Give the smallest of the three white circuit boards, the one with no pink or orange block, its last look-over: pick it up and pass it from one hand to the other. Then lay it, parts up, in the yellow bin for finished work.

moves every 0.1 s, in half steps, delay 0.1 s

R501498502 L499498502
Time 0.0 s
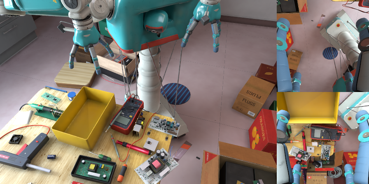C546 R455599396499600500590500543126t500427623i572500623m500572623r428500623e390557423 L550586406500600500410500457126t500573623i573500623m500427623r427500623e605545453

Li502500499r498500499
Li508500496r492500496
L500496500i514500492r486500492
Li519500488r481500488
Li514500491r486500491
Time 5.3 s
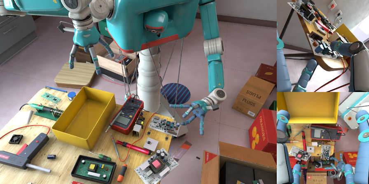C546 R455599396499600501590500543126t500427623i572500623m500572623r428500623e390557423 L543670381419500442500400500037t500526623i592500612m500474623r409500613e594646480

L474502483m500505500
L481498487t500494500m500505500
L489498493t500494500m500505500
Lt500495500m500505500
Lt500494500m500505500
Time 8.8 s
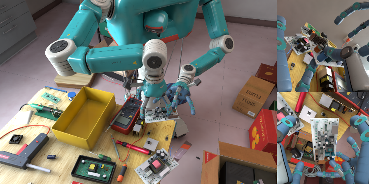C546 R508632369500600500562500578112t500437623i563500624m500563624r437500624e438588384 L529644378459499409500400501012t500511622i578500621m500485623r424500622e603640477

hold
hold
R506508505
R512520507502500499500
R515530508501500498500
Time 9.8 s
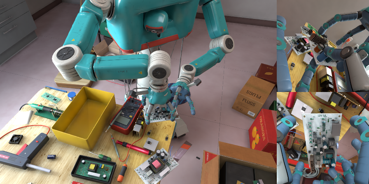C546 R513643371501600501561498579112t500437623i563500624m500563624r437500624e441593385 L529644378459499409500400501012t500511622i578500621m500485623r424500622e603640477

R501522502
R500516500
hold
R499500502
Rt500505500i497500500m500497500r503500500
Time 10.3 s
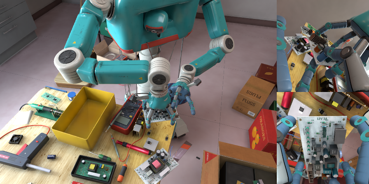C546 R513648371502600501561498579112t500437623i563500624m500563624r437500624e442597385 L529644378459499409500400501012t500511622i578500621m500485623r424500622e603640477

Rt500512500i489500500m500489500r511500500
hold
Rt500501500i499500500m500499500r501500500
Rt500500501i496500500m500496500r504500500
Rt500502501i494500501m500494501r506500501
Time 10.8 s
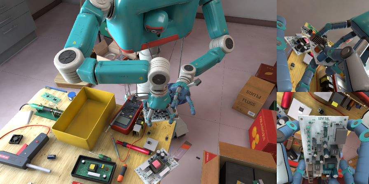C546 R513648371502600501561498579095t500446623i555500624m500555624r445500624e441597385 L529644378459499409500400501012t500511622i578500621m500485623r424500622e603640477

Rt500505500i492500500m500492500r508500500
Rt500506499i492500500m500493500r509500500
hold
Rm500494500
hold
Lt500484490i499500500m500527482
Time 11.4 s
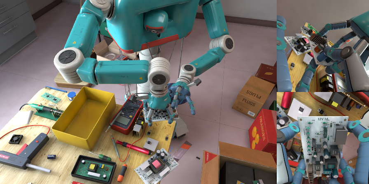C546 R513648371502600501562498579088t500449623i551500624m500550624r448500624e441597385 L529644378459499409500400501013t500511622i577500621m500485623r424500622e603640477

Lt500494497m500510495
Lt500501500i501500500m500499500
Lt500502500i501500500m500498500
Lt500503500m500497500
Lt500503500m500496500
Lt500508500i509500495m500495500r490500495
Lt500506500i513500491m500497500r488500493
Li512500492r489500493
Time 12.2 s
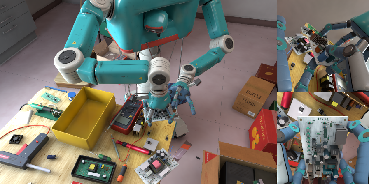C546 R513648371502600501561498579088t500449623i551500624m500550624r448500624e441597385 L529644378459499409500400501023t500517623i580500620m500480623r422500621e603640477

Lt500502500r492500494
L499496504t500505500i505500496m500496500r491500493
L505496517t500513500m500488500r493500494
R496496501 L514498533t500520500m500480500r495500496
R485494505500494500500 L523498547t500518500i503500497m500481500
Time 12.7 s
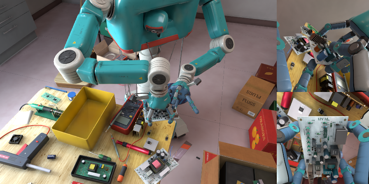C546 R513648371502600501561498579088t500449623i551500624m500550624r448500624e441597385 L529643379459499409500400501038t500526623i590500614m500475623r407500611e604641478

R471492507500488500500 L526496559t500511500
R458490506498484501500 L527494567i504500497
R449488509498480501500 L530492570i503500497m500498500
R441488512500476500500 L529492567
R433488512500472500500 L524494559i503500497
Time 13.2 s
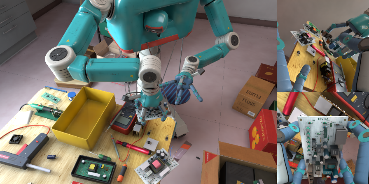C546 R504647373502600500552499586088t500449623i551500624m500550624r448500624e433595387 L537643395459499409500400501073t500544623i591500613m500457623r404500609e616642489

R426488512500468500500 L519494549
R422488513501466502500 L515494535
R422490513499464502500 L508496519
R425492514498464501500
R424492513500464500500
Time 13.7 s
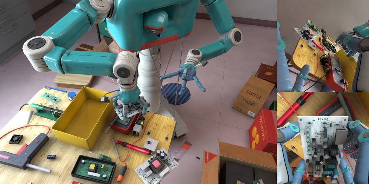C546 R485644376501600501524499597088t500449623i551500624m500550624r448500624e414589394 L542642407459499409500400501074t500544623i590500613m500457623r404500609e622642498

R422494513500464500500
R422494513500464500500
R422496513501464502500
R421500514498464501500
R419502514498464501500
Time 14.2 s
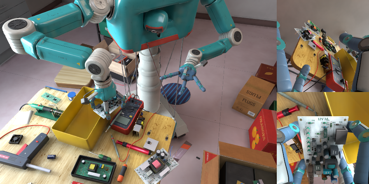C546 R464643379500600501490499599088t500449623i551500624m500550624r448500624e398578406 L542642406459499409500400501074t500544623i590500613m500457623r404500609e622643498

R415508515500464500500
R416518513500464500500
R430542511500474500500
R449564509500484500500
R472574504
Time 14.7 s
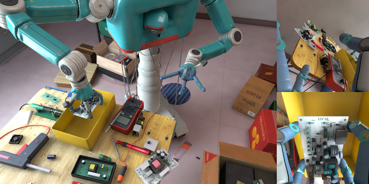C546 R442649383500600500460500592088t500449623i551500624m500550624r448500624e389564420 L542642407459499409500400501074t500544623i590500613m500457623r404500609e622643498

R492572500
R501560502
R501548502
R500534500
R500524500
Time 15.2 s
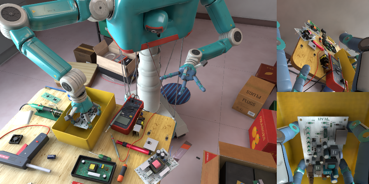C546 R439667384500600500457500590088t500449623i551500624m500550624r448500624e388574418 L542642406459499409500400501074t500544623i590500613m500457623r404500609e622643498

R501512502
hold
hold
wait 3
R499496498
hold
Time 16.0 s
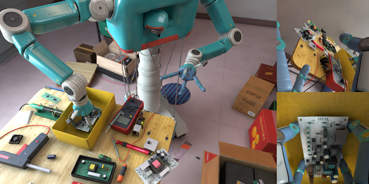C546 R439671384500600500457500590088t500449623i551500624m500550624r448500624e389577417 L542642406459499409500400501074t500544623i590500613m500457623r404500609e622643498

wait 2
R501498502
R501502502
R501504502
R500504500
R500504500
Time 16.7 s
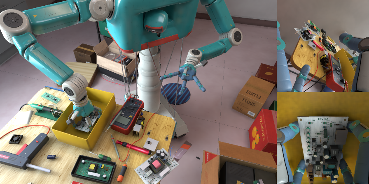C546 R439671383500600500457500590088t500449623i551500624m500550624r448500624e389577417 L542642406459499409500400501074t500544623i590500613m500457623r404500609e622643498

R499504502
R499504502e501500498
R500504500e505500494
R500498500e500504500
hold
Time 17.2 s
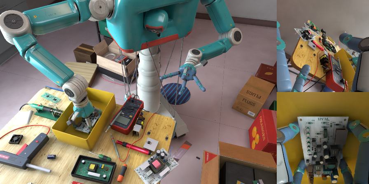C546 R439673383500600500457500590089t500449623i551500624m500551624r449500624e389578416 L542642407459499409500400501074t500544623i590500613m500457623r404500609e622642498

hold
Ri493501500m501493500r506501500
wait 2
Rt500503500i495501500m501495500r505501500
Rt500501500i498500500m500498500r502500500
Rt500499500i501500500m500501500r499500500
Rt500498500i502500500m500502500r498500500
Rt500497500i503500500m500503500r497500500
Rt500497500i503500500m500503500r497500500
Rm500503500
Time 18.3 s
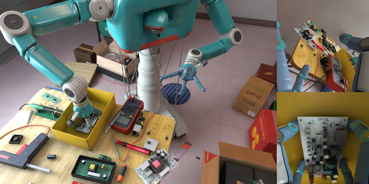C546 R439673383500600500457500590094t500446623i554500624m500553624r446500623e389578416 L542642406459499409500400501074t500544623i590500613m500457623r404500609e622642498

Rr499500500
R500496500t500498500i502500500m500503500r498500500
R500484500t500490500i510500500m500510500r491500500
R501468502r491500500
R501452502
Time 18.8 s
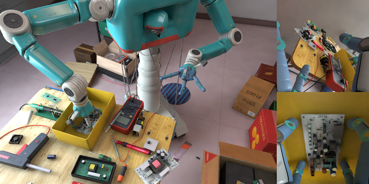C546 R439671383500600500457500590108t500439623i561500624m500560624r440500624e389578417 L542642406459499409500400501074t500544623i590500613m500457623r404500609e622643498

R498440501
R500426500
R501416502
R499410502
R499408502
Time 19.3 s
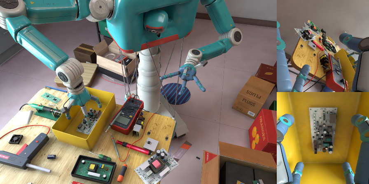C546 R439652383500600500457500590117t500434623i565500624m500564624r436500624e388565421 L542642406459499409500400501074t500544623i590500613m500457623r404500609e622643498

R501416502
R501428502
R498442501
R498454501
R500472500
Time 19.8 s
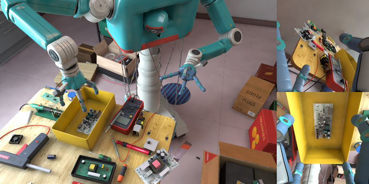C546 R439633384500600500457500590117t500434623i565500624m500565624r436500624e388553428 L542642406459499409500400501074t500544623i590500613m500457623r404500609e622643498

R500488500
hold
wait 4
R500500500
hold
hold
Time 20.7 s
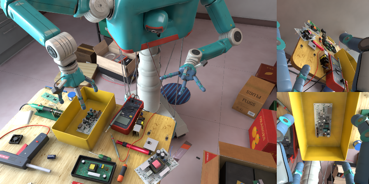C546 R439631384500600500457500590117t500434623i565500624m500565624r436500624e389551429 L542642407459499409500400501074t500544623i590500613m500457623r404500609e622642498

hold
hold
hold
hold
hold
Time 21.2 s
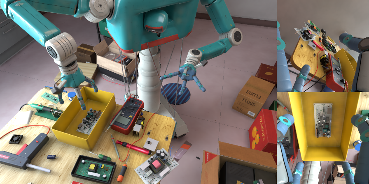C546 R439631383500600500457500590117t500434623i565500624m500565624r436500624e389551429 L542642406459499409500400501074t500544623i590500613m500457623r404500609e622642498

hold
hold
hold
hold
hold
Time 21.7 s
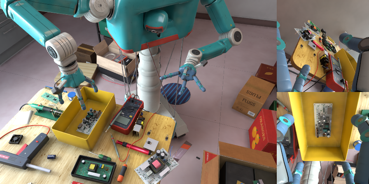C546 R439631383500600500457500590117t500434623i565500624m500565624r436500624e389551429 L542642406459499409500400501074t500544623i590500613m500457623r404500609e622642498

done
